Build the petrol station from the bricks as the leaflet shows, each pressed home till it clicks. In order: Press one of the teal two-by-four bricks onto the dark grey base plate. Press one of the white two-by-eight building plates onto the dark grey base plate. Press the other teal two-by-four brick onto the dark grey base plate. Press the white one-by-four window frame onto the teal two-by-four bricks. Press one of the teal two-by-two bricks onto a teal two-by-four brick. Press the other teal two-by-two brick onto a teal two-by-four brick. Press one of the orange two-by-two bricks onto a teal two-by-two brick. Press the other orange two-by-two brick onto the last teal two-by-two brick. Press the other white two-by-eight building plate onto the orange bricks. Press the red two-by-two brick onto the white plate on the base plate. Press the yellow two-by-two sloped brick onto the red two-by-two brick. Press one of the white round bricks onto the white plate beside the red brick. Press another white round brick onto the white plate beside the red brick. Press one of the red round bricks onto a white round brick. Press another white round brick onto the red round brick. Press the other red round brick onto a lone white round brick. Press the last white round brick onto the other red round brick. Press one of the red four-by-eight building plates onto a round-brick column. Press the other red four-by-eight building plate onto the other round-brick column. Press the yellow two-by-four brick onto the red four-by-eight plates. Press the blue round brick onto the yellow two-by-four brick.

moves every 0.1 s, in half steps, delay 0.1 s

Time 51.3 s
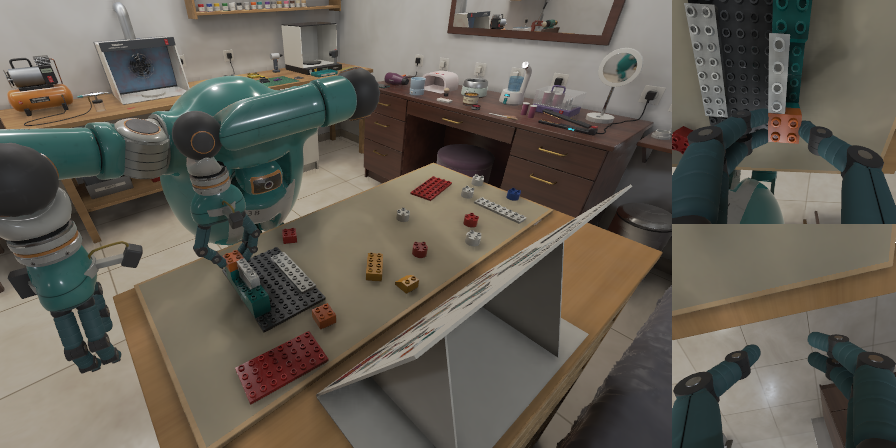C533 R419594327502600497546496411047t500467646i512532646m488532647e351544361 L448601378504600501418504443025t500522644i512480646m488479646e508539419

R515498504 L500496500t500502500i500498500m500498500
R517500504 L500476500t500503499i500497500m500497500
R519502505 L502456502t500506500i500493500m500494500
R532500512 L513452506m500494500
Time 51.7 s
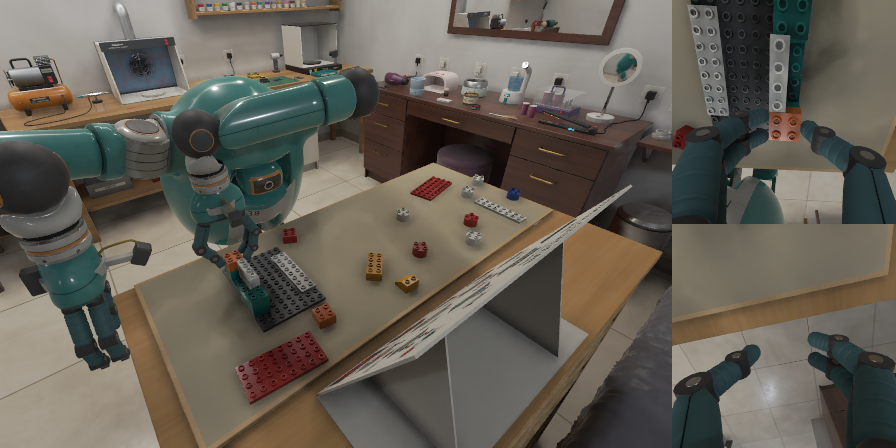C533 R421594328502600497546496411047t500467646i512532646m488532647e352545360 L448599378504600502418504443031t500525645i512477646m488477646e508538420

R547500518e533502479 L530462510
R559500520e541500476 L559478520
R568500523 L585492530
R576502526 L604500538
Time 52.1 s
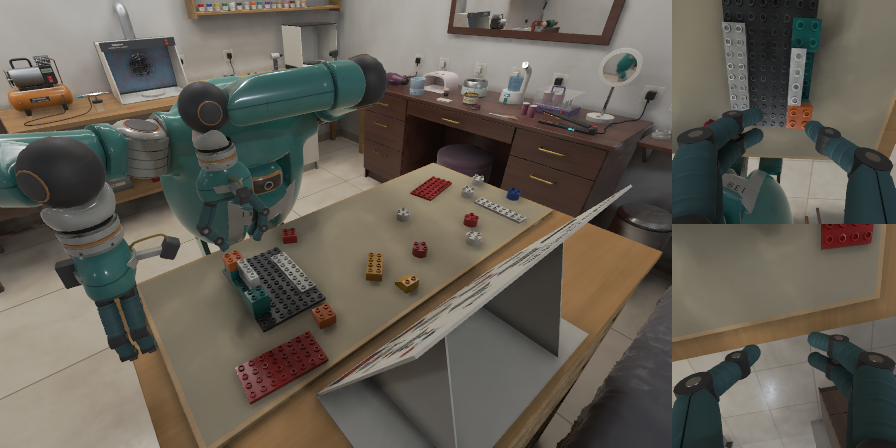C533 R431594331502600497546497412047t500467646i512532646m488532647e359546356 L455591381504600501418504443042t500530645i512471647m488471646e514534423

R581502527 L615502542500500502500e607500558
R585500530 L619500544e605500568
R589500532 L619500544e595504573
R594500533 L619502544e588508578
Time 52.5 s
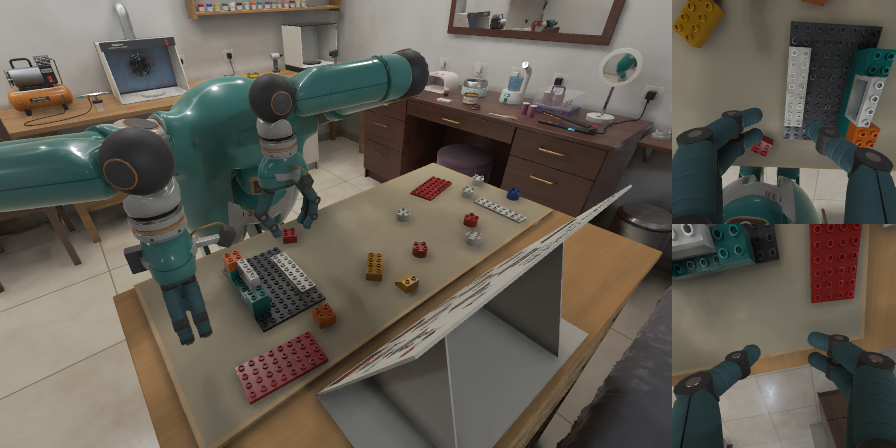C533 R448594337501600497546497411047t500467646i512532646m488532647e373547349 L479590389503600501418503443042t500530645i512471647m488471646e536534435

R598500533 L619500544500498500500
R600502534 L617500542
R602510536 L617500542
R604526536 L619500544
